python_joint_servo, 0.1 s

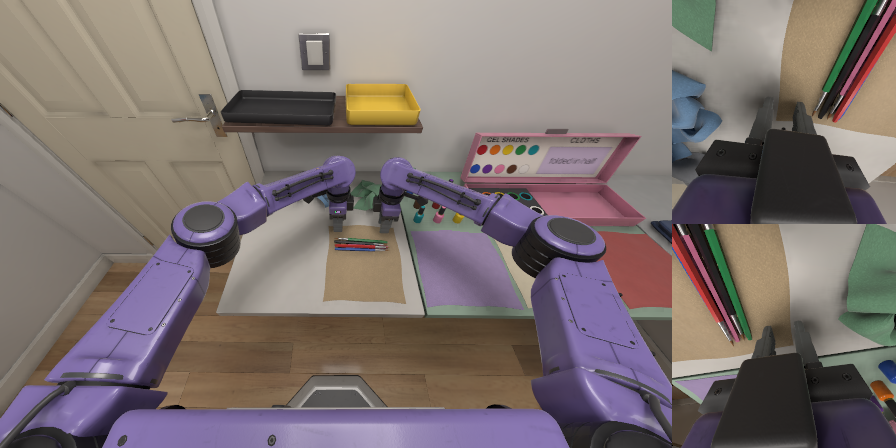R joints 87 30 85 73 -60 -100 -14, 597 -157 25, 0 -1 -100, 100 -3 0, 30. L joints 90 0 76 47 -51 -96 -16, 604 -8 23, -1 -1 -100, -100 3 1, 31. Torso joints 657. Base. Head 0 50. Camera 128 0 589, 64 0 -77, 0 -100 0
right.servo_j([1.518, 0.518, 1.479, 1.280, -1.053, -1.741, -0.241])
right.gripper.move(0.030)
left.servo_j([1.569, -0.007, 1.334, 0.829, -0.895, -1.673, -0.271])
left.gripper.move(0.031)
torso.move(0.657)
base.move(0.000, 0.000, 0.000)
head.move(-0.001, 0.872)

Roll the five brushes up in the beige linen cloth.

right.servo_j([1.515, 0.520, 1.479, 1.281, -1.059, -1.735, -0.243])
left.servo_j([1.568, -0.003, 1.332, 0.837, -0.904, -1.664, -0.275])
base.move(0.000, 0.000, 0.001)
